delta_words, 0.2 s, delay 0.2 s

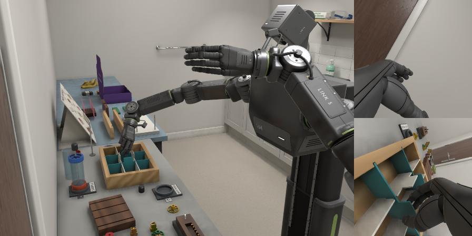R -244 604 1327, -44 88 -17, 30 -3 -95, 18, tips 12 24 104, 20 55 105, 5 55 105, -8 34 55, -18 33 50. L 56 101 741, -80 15 58, 60 30 74, 81, tips 13 10 103, 18 -89 104, 3 -89 105, -11 -90 102, -24 -88 86. Base. Camera 1535, 0 32 95, 100 0 0

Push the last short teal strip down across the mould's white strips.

R right 25 up 92 near 10 open 34t500483500i500517500m500517500r500500500l500500500 L tipaway 0 B500500500
